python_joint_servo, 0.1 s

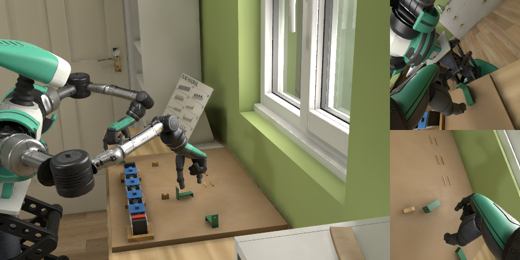R joints 102 56 -78 101 77 -69 5, 611 -209 94, 0 -20 -98, 79 60 -12, 41, tips 15 8 124, 15 85 125, 6 43 74, -10 40 66, -22 39 60. L joints 119 60 -106 105 136 -103 -125, 395 216 80, -11 -18 -98, 97 19 -15, 41, tips 15 -8 125, 15 -85 125, 6 -43 74, -10 -40 66, -21 -40 59. Torso joints 119. Base. Camera 387 -1554 686, 17 94 -30, 98 -19 -4
right.servo_j([1.786, 0.981, -1.369, 1.755, 1.339, -1.198, 0.086])
right.gripper.move(0.041)
right.move_thumb(0.015, 0.008, 0.124)
right.move_index(0.015, 0.085, 0.125)
right.move_middle(0.006, 0.043, 0.074)
right.move_ring(-0.010, 0.040, 0.066)
right.move_little(-0.022, 0.039, 0.060)
left.servo_j([2.079, 1.048, -1.846, 1.825, 2.377, -1.797, -2.187])
left.gripper.move(0.041)
left.move_thumb(0.015, -0.008, 0.125)
left.move_index(0.015, -0.085, 0.125)
left.move_middle(0.006, -0.043, 0.074)
left.move_ring(-0.010, -0.040, 0.066)
left.move_little(-0.021, -0.040, 0.059)
torso.move(0.119)
base.move(0.000, 0.000, 0.000)

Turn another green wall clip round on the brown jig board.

right.servo_j([1.818, 0.896, -1.413, 1.812, 1.181, -1.301, 0.501])
right.move_little(-0.021, 0.039, 0.059)
left.servo_j([2.077, 1.048, -1.847, 1.825, 2.376, -1.795, -2.189])
left.move_thumb(0.015, -0.009, 0.125)
left.move_middle(0.006, -0.043, 0.075)
left.move_little(-0.022, -0.040, 0.059)
